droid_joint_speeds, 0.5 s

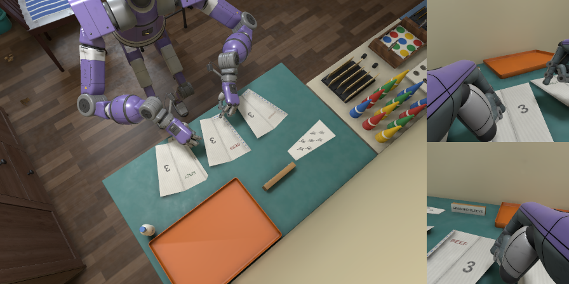R joints 76 34 -44 109 30 -54 61, 615 -33 79, 26 54 -80, 95 1 31, 0, tips 21 44 80, 17 48 124, 6 44 74, -10 40 66. L joints 67 48 -38 121 34 -51 64, 568 97 79, 27 -53 -80, -95 -1 -31, 0, tips 21 -44 80, 17 -47 124, 6 -43 75, -10 -40 66. Torso joints 304. Base. Camera 973 -170 1021, -31 18 -93, 48 88 1

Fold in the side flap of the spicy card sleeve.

[0.00, 0.00, 0.00, 0.00, 0.00, 0.00, 0.00, 1.00, 0.000, 0.000, 0.000, 0.000, 0.000, 0.000, 0.000, 0.000, 0.000, 0.000, 0.000, 0.000, 0.00, 0.00, 0.00, 0.00, 0.00, 0.00, 0.00, 1.00, 0.000, 0.000, 0.000, 0.000, 0.000, 0.000, 0.000, 0.000, 0.000, 0.000, 0.000, 0.000, 0.000, 0.015, -0.156, 0.000]
